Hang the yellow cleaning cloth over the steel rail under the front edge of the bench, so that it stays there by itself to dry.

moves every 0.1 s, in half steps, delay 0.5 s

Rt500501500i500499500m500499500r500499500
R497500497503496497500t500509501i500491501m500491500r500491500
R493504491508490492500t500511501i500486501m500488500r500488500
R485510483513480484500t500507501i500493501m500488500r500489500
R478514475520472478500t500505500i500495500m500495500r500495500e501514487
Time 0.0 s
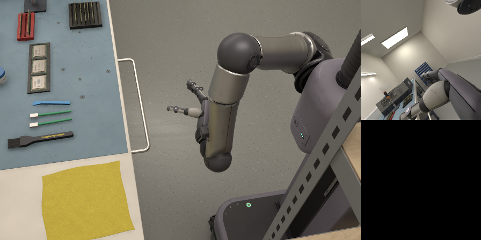C552 R511702429416490553554488583081t513490603i518589604m503590605r489590602e538642406

R472518469525464471500t500502500i500500499m500501500r500496500e490518498
R469520465528460469500t500510501i500495500m500499500r500498500e489518500
R467520464529456467500t500503500i500498500m500497500
R465520464529456467500t500509500i500494501e500506494
R464520463530454465500t501518499i500489500m500494500e496502505
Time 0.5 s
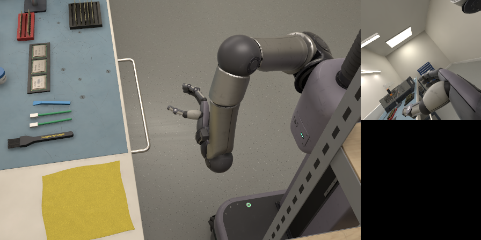C552 R509704427411493546546480586065t513500605i518578606m503577605r490577602e538643404

R464520463530456465500t500498500i500501500m500499500e497498507
R464520463530456465500m500501500
R462520462530456465500e506486502
R462518462530454465500e501482513
R462518462530454465500e497478523
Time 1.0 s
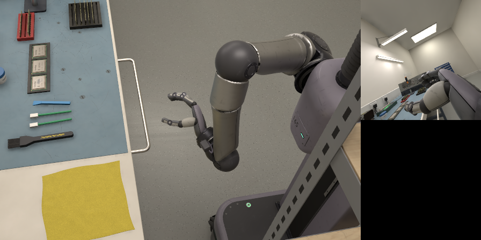C552 R502707420403505522518459589053t513508605i518572606m503575605r490575602e537646404

R462518462530454465500e492476536
R462520462530456465500e486476548
R460518461530456465500e487472551
R460518461529456467500e487470555
R460518461529454467500e496466550
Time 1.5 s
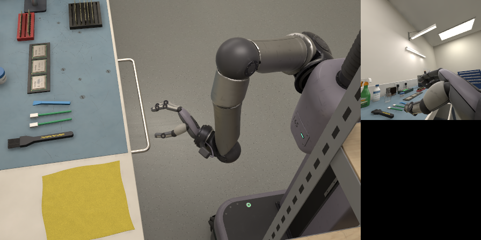C552 R495712412404527497481443580057t513505605i518574606m503575605r490575602e538644405

R461518460529454467500e505464539
R459518459530454465500
R459518459530454465500
R459518459532456466500
R458518461532456466500
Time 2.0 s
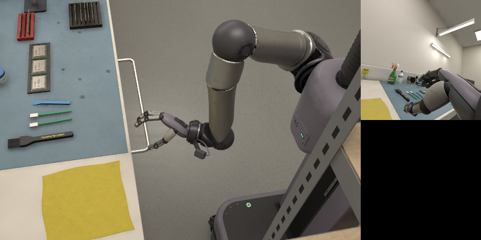C552 R487717405417551477447438558057t513505605i518574606m503575605r490575602e536640413

R457518458530456465500
R457520458530456465500
R459518459529456467500
R462518462528458469500
R466516466525464471500
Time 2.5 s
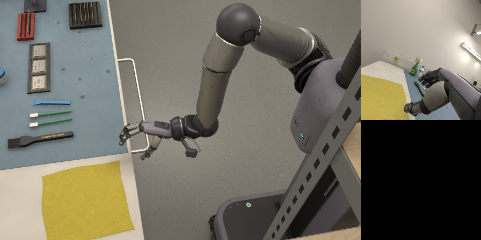C552 R479722396442575467419447522057t513505605i518574606m503575605r490575602e538632419

R472514473521470476500
R482508481515480485500
R489504489508488490500
hold
hold
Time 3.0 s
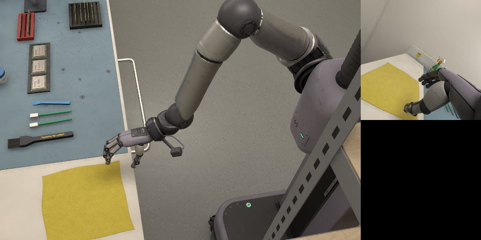C552 R472726389467589469407463492057t513505605i518574606m503575605r490575602e538631422

hold
hold
R503498499
hold
hold
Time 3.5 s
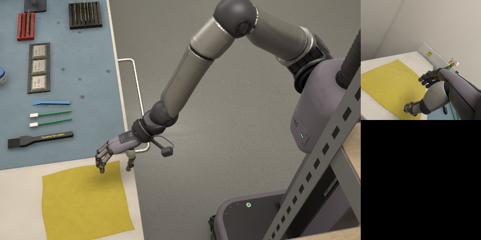C552 R469728386479594474406473479057t513505605i518574606m503575605r490575602e536632424

R503496497
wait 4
R498510490504500495500
R493520482510500491500
R485536470518500484500
R480546459522498479500
R478552454525498476500
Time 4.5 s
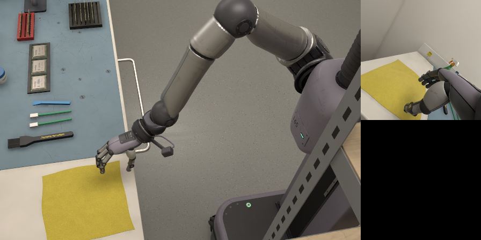C552 R469727386479594473406473479057t513505605i518574606m503575605r490575602e536632424

R478554454525498476500
R482546460522498479500
R488538467518498484500
R492530477
R495526485507500494500
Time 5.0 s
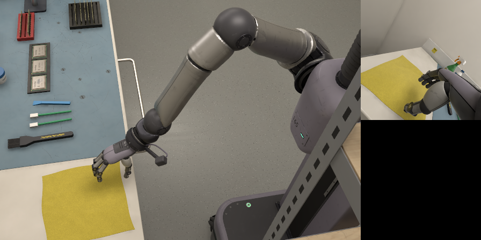C552 R467733382487597482404483476057t513505605i518574606m503575605r490575602e536636418

R499524491
R500524496
R501526498
R500524500
hold
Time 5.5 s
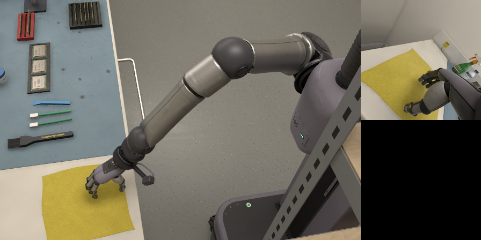C552 R464742376500600494403499474057t513505605i518574606m503575605r490575602e535647406

R502508501
hold
hold
Rt500499499
hold
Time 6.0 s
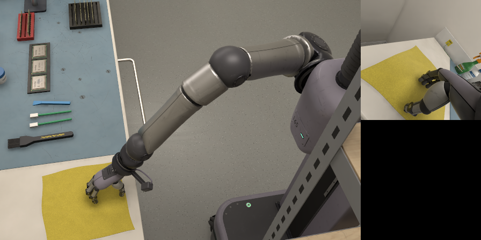C552 R464747375501600495403499474057t513505605i518574606m503575605r490575602e535651405

Rt500502500i500497500m500496500r500496500
R503504499t500506500i500496500m500495500r500495500
Rr500495500
R503506499t500505500i500496500m500495500r500495500
Rt500505500i500496500m500495500r500495500
Rt500505500i500496500m500495500r500495500
Ri500495500m500495500r500495500
Rt500505500i500495500m500495500r500495500
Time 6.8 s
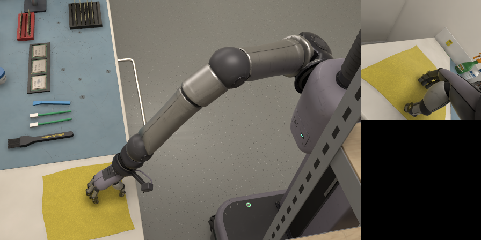C552 R464747375500600495403499474054t513506604i518572606m503573605r490572602e534651405

Rt500505500i500494500m500495500r500495500
Rt500505500i500494499m500495500r500495500
Rt500505500i500494499m500496500r500495500
Rt500505500i500495500m500496500r500495500
Rt500505500m500496500r500495500
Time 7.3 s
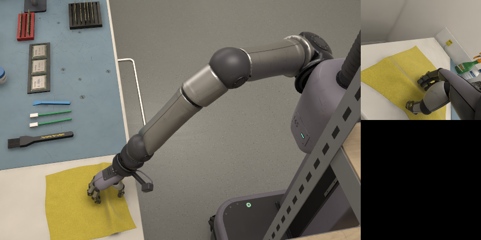C552 R464747375500600495403499474044t512510604i518566606m504567605r490565602e534652405

Rt500502500i500496500m500496500r500495500
Rt501500500i500495500m500496500r500495500
Ri500495500m500496500r500495500
Ri500496500m500496500r500495500
Ri500495500m500496500r500494500
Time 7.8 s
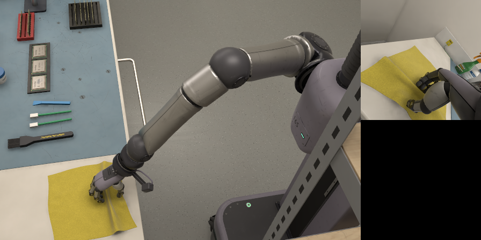C552 R464747375501600495403499474034t512513604i518557605m504560605r490557602e534652405

Rt500501500i500495500m500496500r500494500
Ri500495500m500496500r500494500
Ri500494500m500496501r500494500
Ri500494500m500496501r500494500
Ri500494499m500496500
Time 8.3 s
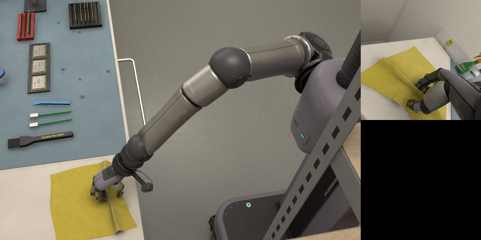C552 R464747375501600495403499474027t512513604i518551605m504554605r490549602e534652405

R502506501i500494498m500495500
R502504501m500496500
R501494503499500502500m500496500
R501480503498500506500m500496500
R500458504498500510500m500496500
